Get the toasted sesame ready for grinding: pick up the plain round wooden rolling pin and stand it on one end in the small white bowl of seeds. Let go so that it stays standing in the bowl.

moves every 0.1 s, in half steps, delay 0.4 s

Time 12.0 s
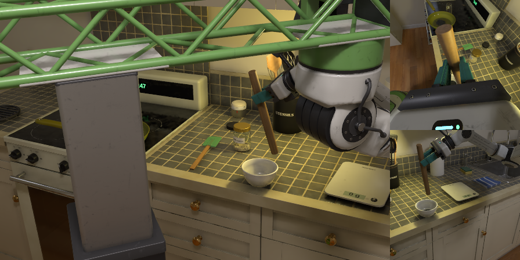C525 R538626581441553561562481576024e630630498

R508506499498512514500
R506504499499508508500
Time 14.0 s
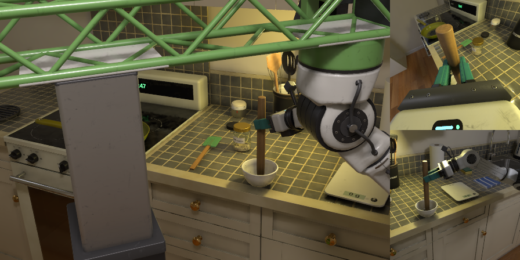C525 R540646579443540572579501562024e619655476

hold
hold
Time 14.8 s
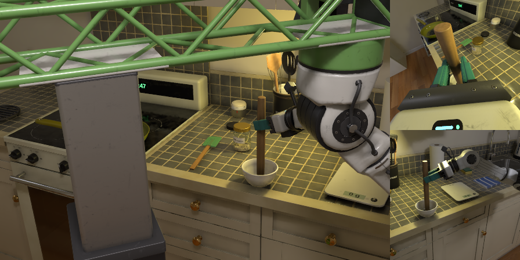C525 R540647579443540572579501562033e619656476

hold
R500498498
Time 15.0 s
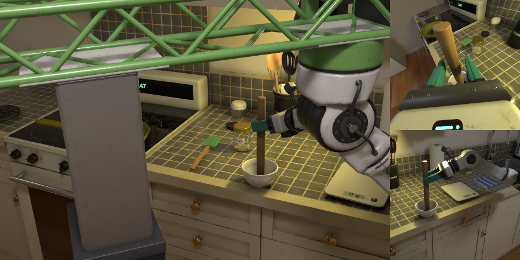C525 R540647579443541572579501562051e619656476

R508492487
R523484471
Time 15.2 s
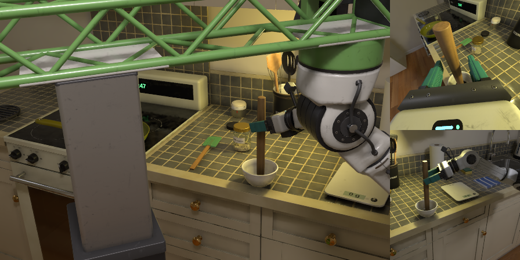C525 R540647579443541572579501562060e619655476

R537474455
R543468444
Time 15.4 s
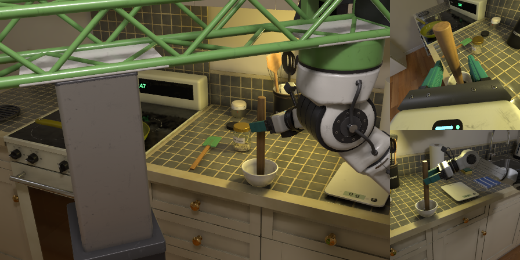C525 R540647579443541572579501562060e619655476

R547466440
R549464439
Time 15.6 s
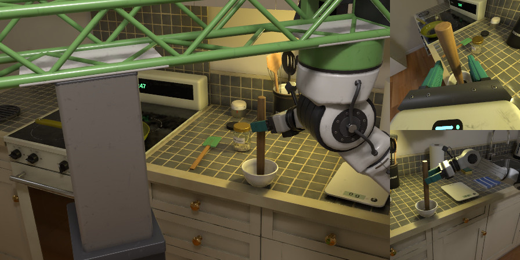C525 R542646577443541572579501562060e620655475

R542468446
R533476458
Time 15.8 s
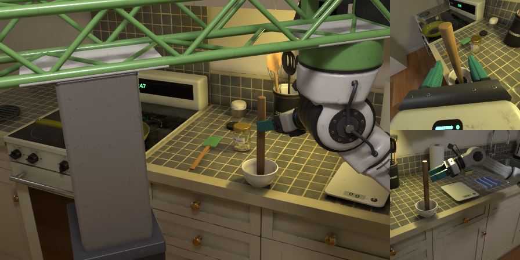C525 R546643572443541572579501562060e622654471

R519486475
R509494491
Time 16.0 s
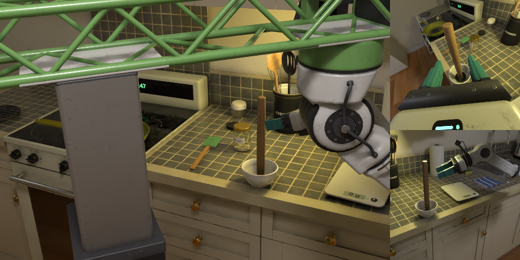C525 R551639566443541572579501562060e625653464

hold
hold
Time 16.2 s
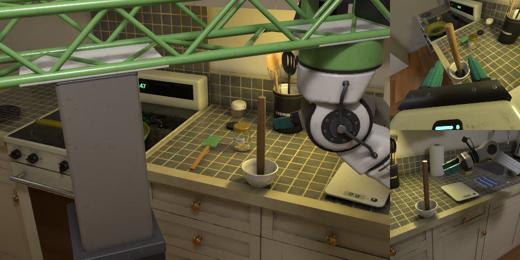C525 R555636560444541572579501562060e628651457

hold
hold
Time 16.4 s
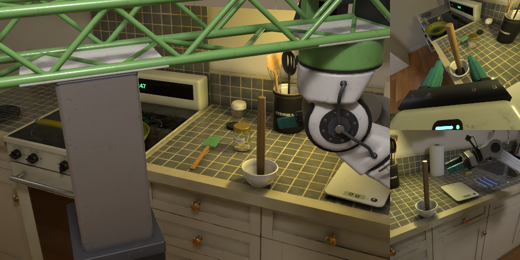C525 R557635558443541572579501562060e629650454

hold
hold
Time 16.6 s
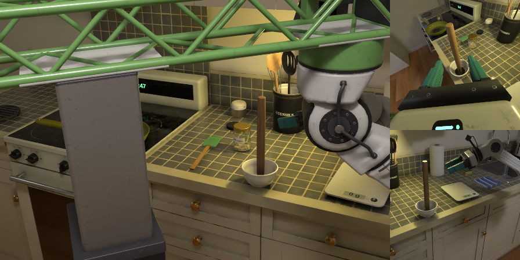C525 R557635558443541572579501562060e629650454

hold
hold
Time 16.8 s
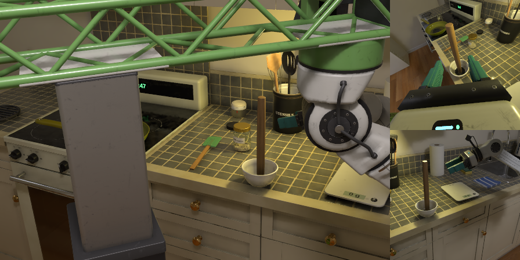C525 R557635558443541572579501562060e629650454

hold
hold
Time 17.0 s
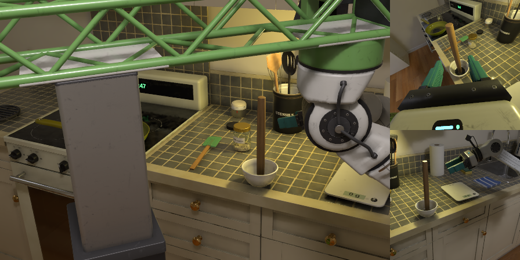C525 R557635558443541572579501562060e629650454

hold
hold
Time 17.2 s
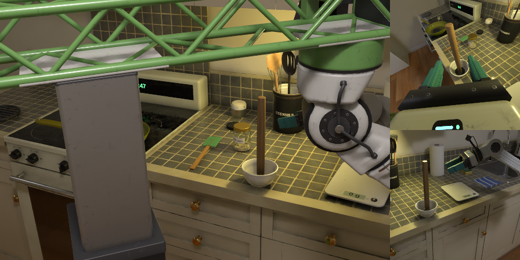C525 R557635558443541572579501562060e629650454

done
